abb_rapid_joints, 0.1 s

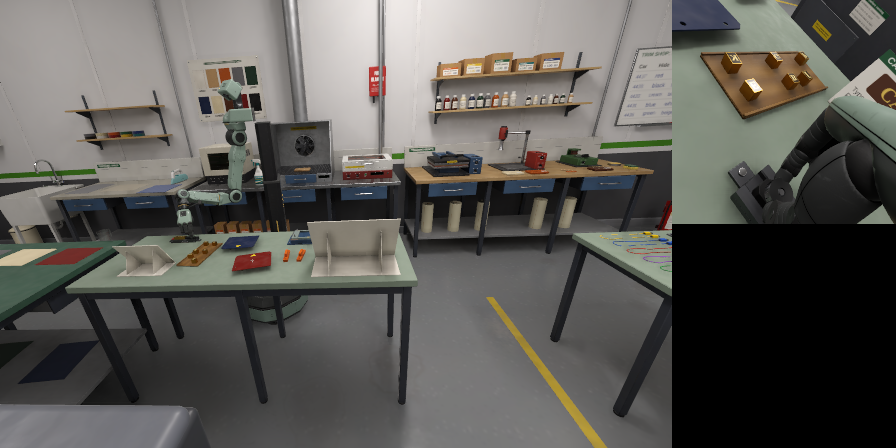R joints -33 9 101 33 -92 -58, 406 358 44, 0 0 -100, -14 99 0, 8, tips 19 36 148, 21 73 151, 8 52 82, -13 49 72. Torso joints 723. Base. Camera -247 2131 730, -15 -91 -38, -98 18 -6
MoveAbsJ [-33.2,9.0,101.0,33.2,-91.9,-58.5], vmax, fine, tool0;
g_MoveTo 8.2;
Set_thumb [19.1,35.5,147.9];
Set_index [20.9,73.5,150.7];
Set_middle [8.4,52.0,81.9];
Set_ring [-13.4,48.7,72.4];
Set_torso [723.4];
Set_base [0.0,0.0,0.0];

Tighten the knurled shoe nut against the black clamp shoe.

MoveAbsJ [-33.6,7.3,103.4,31.2,-89.5,-53.5], vmax, fine, tool0;
g_MoveTo 0.0;
Set_thumb [23.4,68.1,135.0];
Set_index [28.7,36.6,132.9];
Set_middle [8.3,52.0,79.0];
Set_ring [-13.4,49.5,70.4];
